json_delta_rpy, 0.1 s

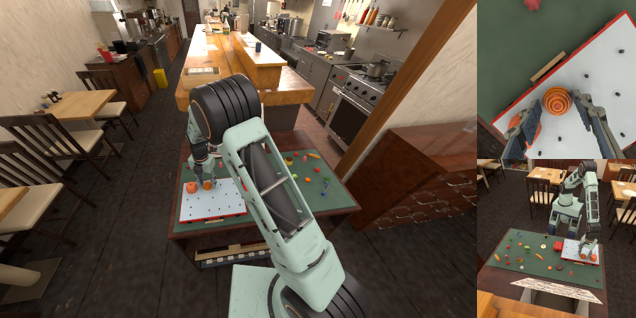R 451 335 65, 0 0 -100, -20 -98 0, 56. Base. Camera 1 142 707, 70 6 -71, 8 -100 0

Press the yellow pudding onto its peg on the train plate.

{"arm": {"position": {"x": 0.0, "y": -0.4, "z": 8.3}}}
